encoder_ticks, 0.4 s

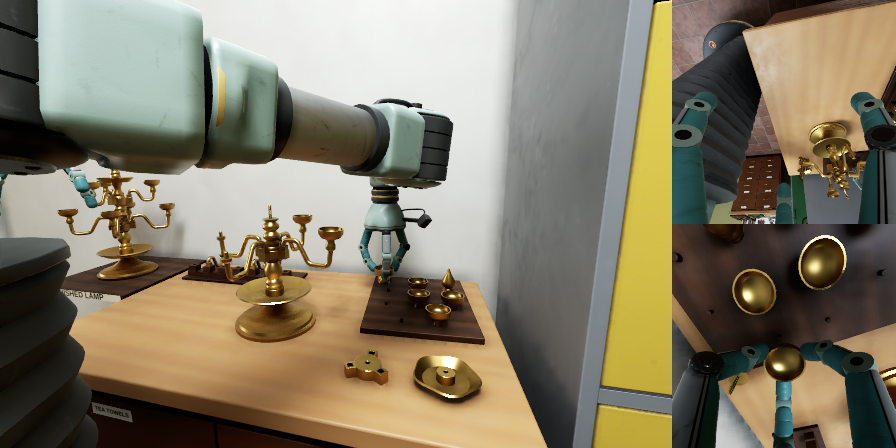R joints 80 55 -79 58 -131 107 34, 557 -518 971, 0 0 -100, -42 91 0, 37, tips 0 -26 145, 23 14 145, -23 13 145. L joints 89 30 -64 106 -116 125 40, 430 73 1153, -14 -28 -95, 99 4 -15, 142, tips 0 82 147, 71 -41 147, -71 -41 147. Torso joints 431. Base. Camera -133 -394 1198, 98 -2 -18, -3 -100 -2
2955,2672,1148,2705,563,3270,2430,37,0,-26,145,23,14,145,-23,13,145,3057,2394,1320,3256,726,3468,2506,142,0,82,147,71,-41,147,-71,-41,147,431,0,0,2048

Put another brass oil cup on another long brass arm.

3095,2679,1108,2904,519,3451,2530,22,0,-11,139,4,2,136,-4,2,136,3057,2394,1320,3256,726,3468,2506,142,0,82,147,71,-41,147,-71,-41,147,431,0,0,2048
